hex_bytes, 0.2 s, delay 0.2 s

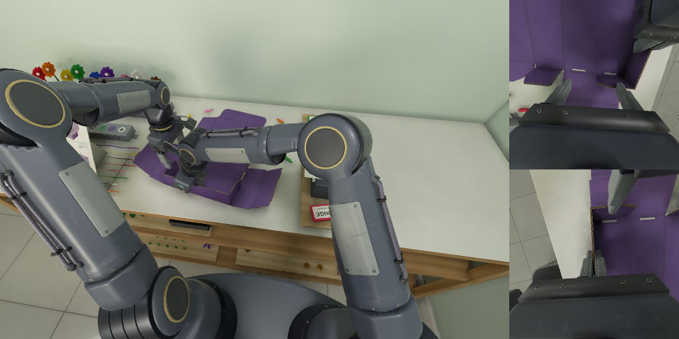R -211 602 388, -36 93 11, 31 0 95, 3. L -258 570 488, -1 100 -2, -30 -2 -96, 85. Base. Camera 1403, 0 80 60, 100 0 0

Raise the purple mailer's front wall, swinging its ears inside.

800800800800800800FF67FA7E476B8008008003B0800800800
